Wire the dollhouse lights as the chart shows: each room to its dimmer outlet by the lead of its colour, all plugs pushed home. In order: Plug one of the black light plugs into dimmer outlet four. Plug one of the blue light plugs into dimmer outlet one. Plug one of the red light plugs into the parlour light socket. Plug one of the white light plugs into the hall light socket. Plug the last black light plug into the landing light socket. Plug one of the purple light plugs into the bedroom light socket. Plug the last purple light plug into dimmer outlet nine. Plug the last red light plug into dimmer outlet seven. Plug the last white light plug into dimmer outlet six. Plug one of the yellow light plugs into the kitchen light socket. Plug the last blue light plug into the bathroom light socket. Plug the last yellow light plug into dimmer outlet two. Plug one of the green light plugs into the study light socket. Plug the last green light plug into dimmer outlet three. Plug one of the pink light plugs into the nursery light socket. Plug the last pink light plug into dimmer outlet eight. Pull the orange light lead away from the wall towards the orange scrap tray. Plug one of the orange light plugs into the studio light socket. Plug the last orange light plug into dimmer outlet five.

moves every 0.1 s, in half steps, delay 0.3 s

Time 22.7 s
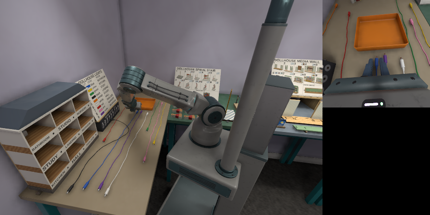C529 R450653504509572568599499488018e467555400

hold
hold
R500500500500500500481
R500500500
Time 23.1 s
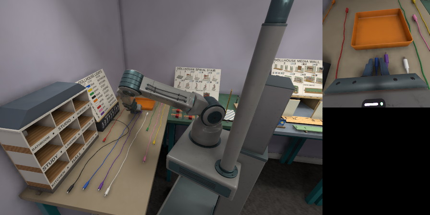C529 R450656505509572568599499488018e466558400

hold
hold
hold
hold
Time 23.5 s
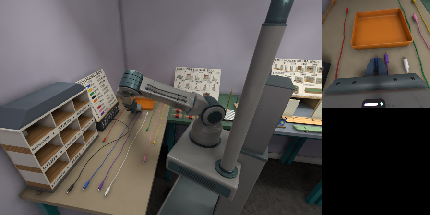C529 R450656505509572569599499488010e466558400

R500490500
R500478498500498500500
R497458486500490500500
R493446473500480500500
R482446451500466502500
R477458433500454500500
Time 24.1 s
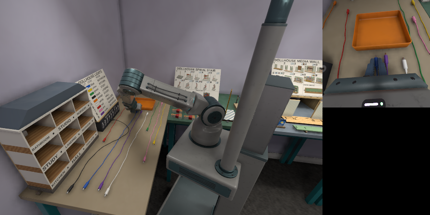C529 R450652504507572569600499490010e467554399

R469474416500446500500
R464488409500442500500
R460496404500442500500
R460500402500442500500e527472464
